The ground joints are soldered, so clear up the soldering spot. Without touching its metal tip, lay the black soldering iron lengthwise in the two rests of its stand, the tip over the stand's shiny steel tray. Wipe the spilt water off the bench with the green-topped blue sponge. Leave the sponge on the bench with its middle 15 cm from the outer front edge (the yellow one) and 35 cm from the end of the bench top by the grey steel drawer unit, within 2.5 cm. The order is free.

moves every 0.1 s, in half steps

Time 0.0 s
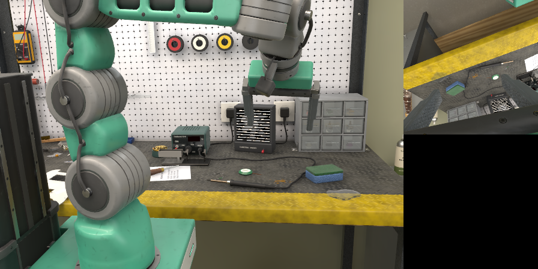C514 R535543442512580559404495527110e448479412

R500500500500500500460
R495508510496494498460
R486524525488484493460
R475542546477472488500
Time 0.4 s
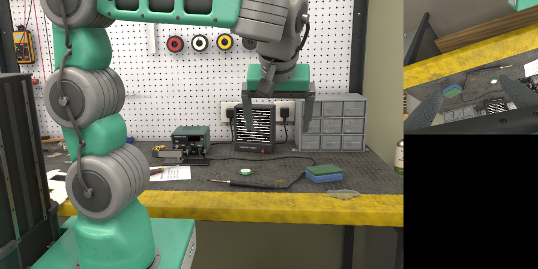C514 R534545444511581557403497522105e447479412

R467558564469462482460
R464566576463456479460
R464570578462452477460
R468570578460450475466
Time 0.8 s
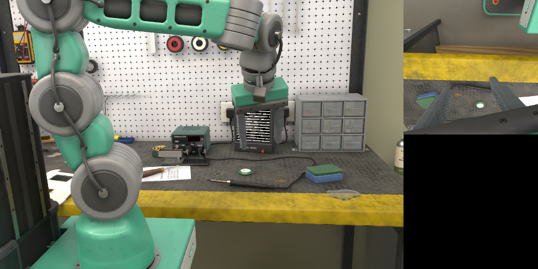C514 R526559460508593537402514487065e437481410

R472568578460448475500
R476564576460448475500
R480560577460448475500
R484554581460448475500
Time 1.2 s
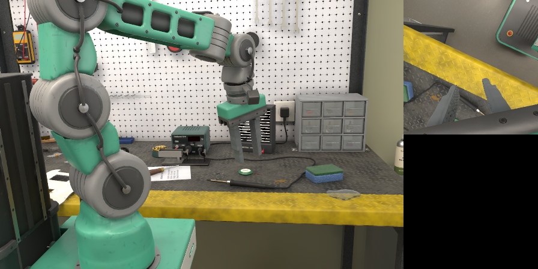C514 R521572476515598514416520449044e443481405

R488552583460450475500
R492550586460450475500
R496546588460448475500
R498540588462450475500
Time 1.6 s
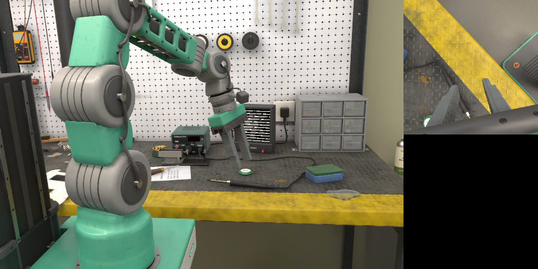C514 R520580491527596496439514422044e455482421

R500538588464452477500
R501528574469462482500
R502520556477470486500
R502512534487482491500
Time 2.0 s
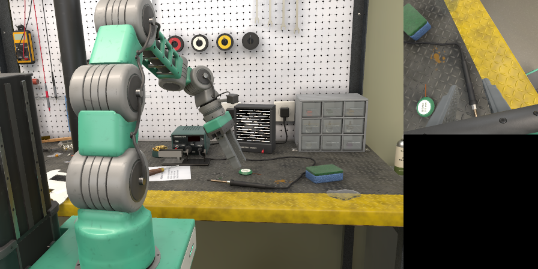C514 R520587507543589485466500406044e458488443

hold
R502500502500498498500
hold
R500500500
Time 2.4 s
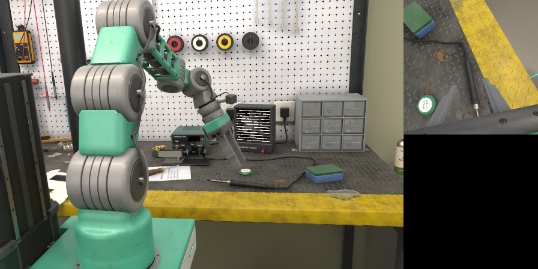C514 R520587508544588485468500405044e458489445

R502506500
R508522497
R514542495500502500500
R519556493
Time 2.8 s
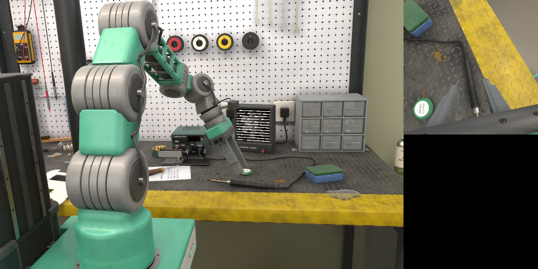C514 R521591507544588485468500405044e459490446

R521560493
R519550493
R514538495
R506522498
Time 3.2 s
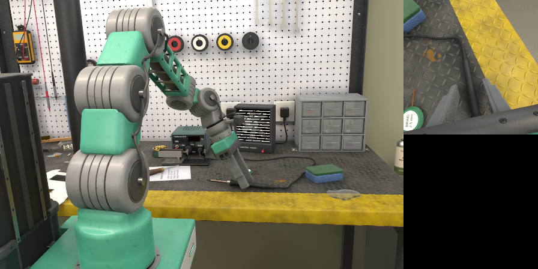C514 R525602506544588484467499406044e462493450

R502508498
hold
hold
R500498500500500500460
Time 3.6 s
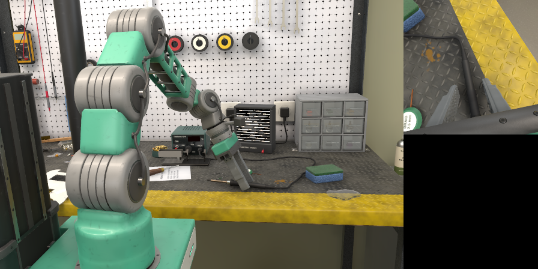C514 R525603506544588485467500405044e462493450

R500498500500500500460
R500498500500500500460
hold
R500500500
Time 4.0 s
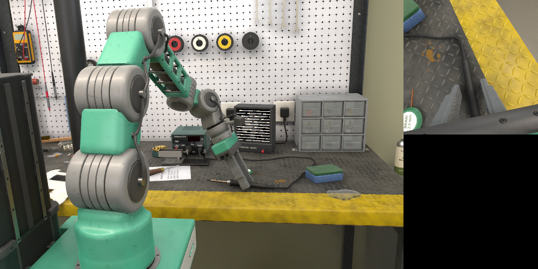C514 R525602506544588484467500405036e462493450

R500500500500500500464
hold
hold
hold
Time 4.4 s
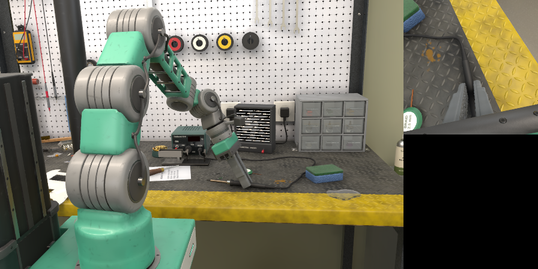C514 R525602506544588484467500405014e462493450

hold
hold
R498488504
R495466510502500500500
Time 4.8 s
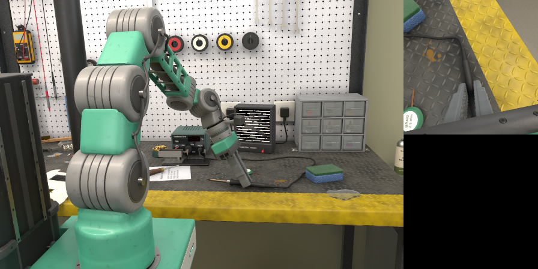C514 R525601507544588485467500405014e462493450

R488442525504498498500
R481426539504496498500
R470426558506494498500
R463438573508494499500
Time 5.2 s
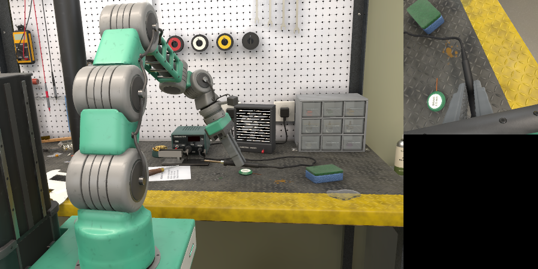C514 R520587515545589489470504405013e459491448

R456460587510492497500
R451480597510490497500
R451494601512490497500
R451496601512490497500
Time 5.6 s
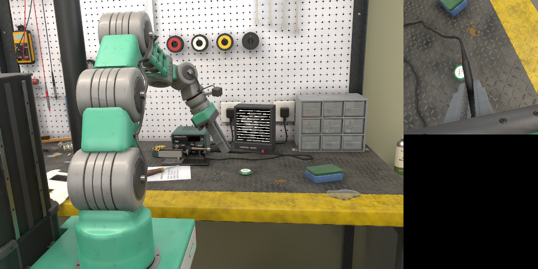C514 R511583534547588498476511404013e456494455

R451498601512490497500
R451498601512490497500
R451498599514490497500
R453496595512490497500
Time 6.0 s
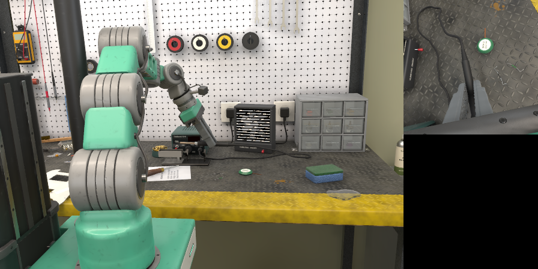C514 R500583554549587509482519403013e452501464

R460496581510490499500
R470500560508492499500
R481498537
hold
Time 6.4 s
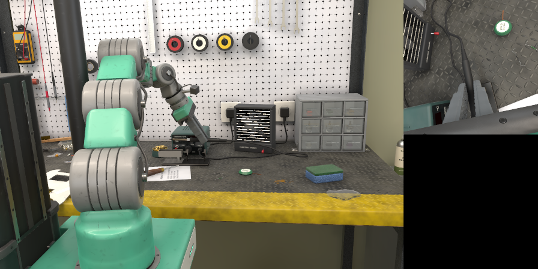C514 R495582565549586514487524404013e449507471

hold
hold
hold
R490514501500500498500
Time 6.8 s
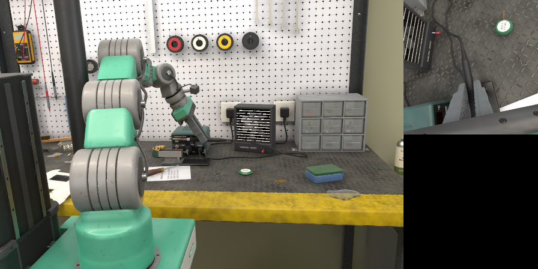C514 R495582565549586514487524404013e449507471

R480526503
R472536504500500496500
R470536504
R474534504
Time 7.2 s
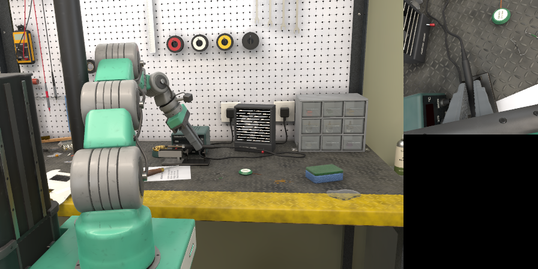C514 R489590566551585514487524404013e446509472

R476530504
R486526503
R492522501
R496512500
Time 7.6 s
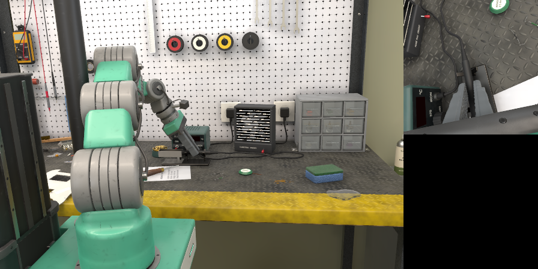C514 R487595566551585514487524404013e445511473

R498504500
hold
hold
R500502500500498500521
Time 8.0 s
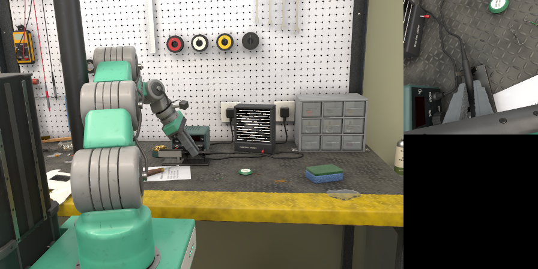C514 R486595566551585514487524404013e444511473

hold
hold
hold
hold
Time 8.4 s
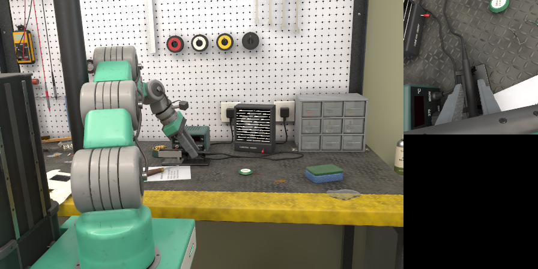C514 R486595566551585515487524404032e445511473

hold
hold
hold
hold
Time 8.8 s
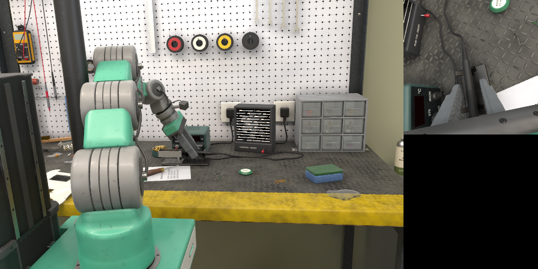C514 R486595566551585515487524404034e445511473

hold
R502474494500500500540
R507448488498500500540
R524426478498498500540
